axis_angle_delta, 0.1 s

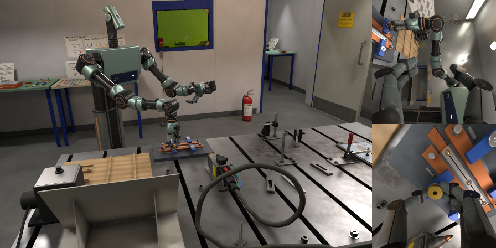R 635 -125 67, 0 0 -100, -16 99 0, 20, tips 0 -18 145, 12 18 146, -12 19 147. L 546 145 295, -6 -100 -4, -7 -3 100, 64, tips 0 41 146, 12 -40 147, -12 -40 147. Base. Camera 1572 -1182 707, -58 74 -34, 79 61 -4

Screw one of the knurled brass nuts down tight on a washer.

right position: -0.1 0.0 0.1; rotation: 0.00 0.00 -1.00 28.9; gripper: 0.5; thumb: 0.0 2.3 -1.1; index: 0.0 -1.8 -0.7; middle: 0.0 -2.0 -0.8
left position: 0.0 0.0 0.0; rotation: 0.10 0.99 0.07 0.1; gripper: 6.4; thumb: 0.0 -0.1 0.0; index: 0.0 0.0 0.0; middle: 0.0 0.0 0.0
base: 0.0 0.0 0.0
